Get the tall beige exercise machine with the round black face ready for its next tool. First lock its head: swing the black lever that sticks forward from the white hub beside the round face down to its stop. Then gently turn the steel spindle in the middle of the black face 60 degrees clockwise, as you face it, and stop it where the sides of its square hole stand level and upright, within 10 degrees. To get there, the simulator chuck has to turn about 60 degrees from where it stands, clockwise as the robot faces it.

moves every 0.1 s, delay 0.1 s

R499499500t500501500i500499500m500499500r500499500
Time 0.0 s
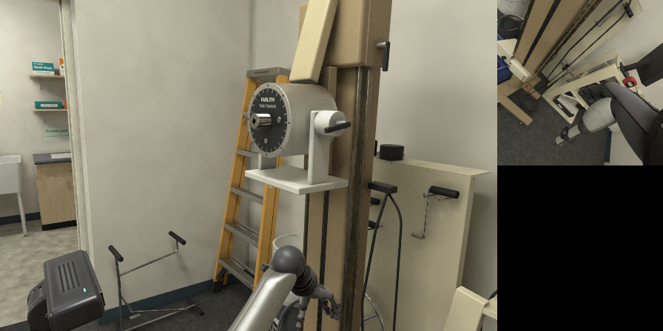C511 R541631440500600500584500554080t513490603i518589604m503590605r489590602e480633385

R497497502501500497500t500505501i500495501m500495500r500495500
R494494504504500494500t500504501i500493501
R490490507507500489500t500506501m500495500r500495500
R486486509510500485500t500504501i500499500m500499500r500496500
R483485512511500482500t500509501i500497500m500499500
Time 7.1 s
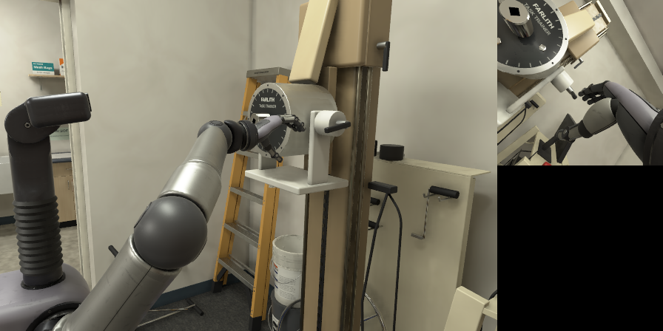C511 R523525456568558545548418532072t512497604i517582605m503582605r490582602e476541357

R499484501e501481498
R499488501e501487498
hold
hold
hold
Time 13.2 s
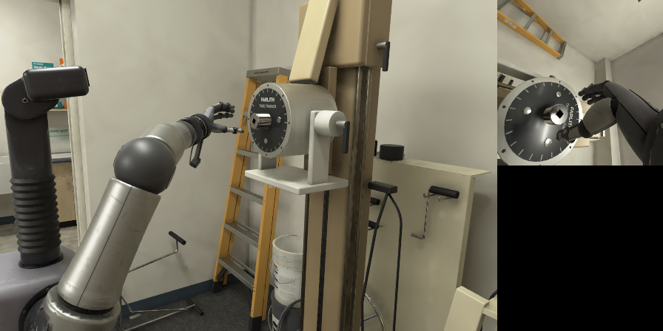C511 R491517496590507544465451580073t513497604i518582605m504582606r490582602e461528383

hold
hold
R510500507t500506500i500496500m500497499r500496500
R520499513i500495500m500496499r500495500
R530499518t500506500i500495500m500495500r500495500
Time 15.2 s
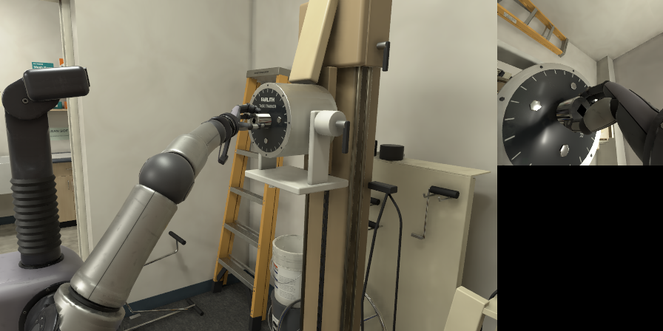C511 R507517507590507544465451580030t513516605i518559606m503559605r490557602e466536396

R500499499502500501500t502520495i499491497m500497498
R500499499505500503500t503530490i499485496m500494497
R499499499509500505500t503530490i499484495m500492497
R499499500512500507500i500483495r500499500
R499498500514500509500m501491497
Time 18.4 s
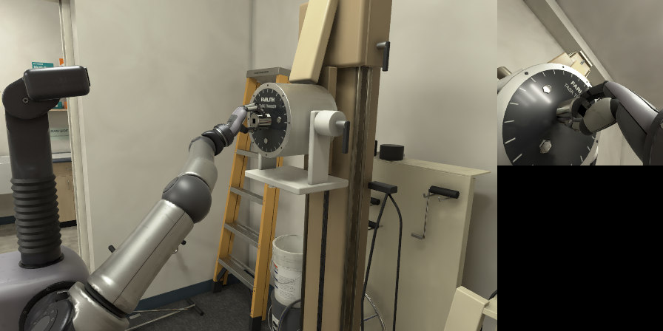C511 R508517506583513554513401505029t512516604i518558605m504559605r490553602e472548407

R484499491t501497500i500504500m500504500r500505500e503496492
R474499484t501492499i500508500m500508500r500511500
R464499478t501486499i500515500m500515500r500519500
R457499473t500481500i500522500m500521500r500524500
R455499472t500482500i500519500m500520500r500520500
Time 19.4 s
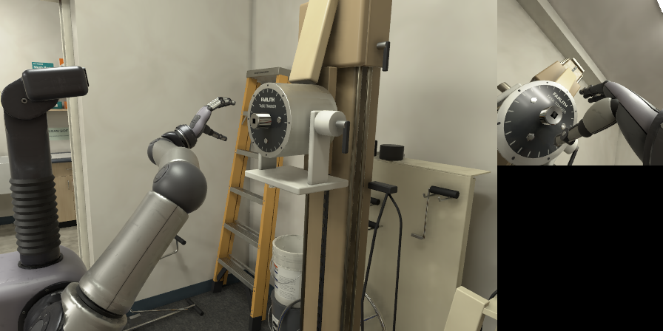C511 R484517492583513554513401505080t513490603i518588605m504589605r490589602e472540396

hold
hold
hold
hold
hold
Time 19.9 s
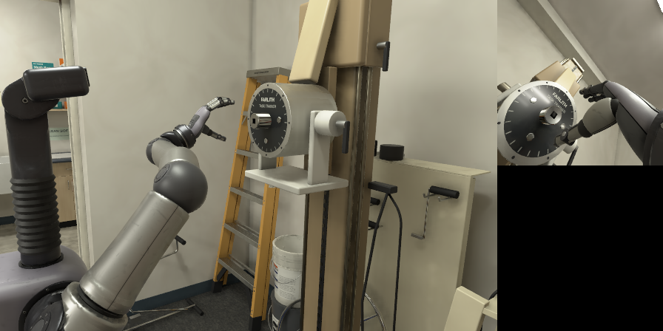C511 R484517492583514554513401505080t513490603i518588605m504590605r489590602e472540396

hold
hold
hold
hold
hold
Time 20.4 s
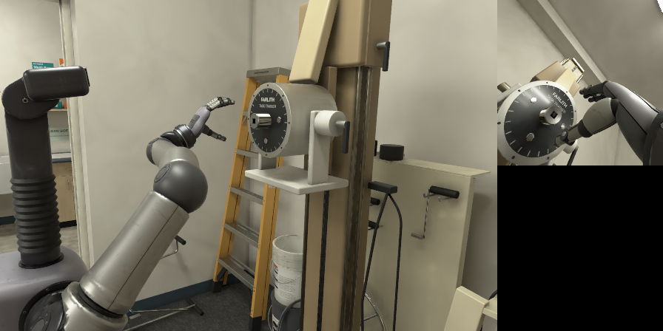C511 R484517492583514554513401505080t513490603i518588605m504590605r489590602e472540396

done
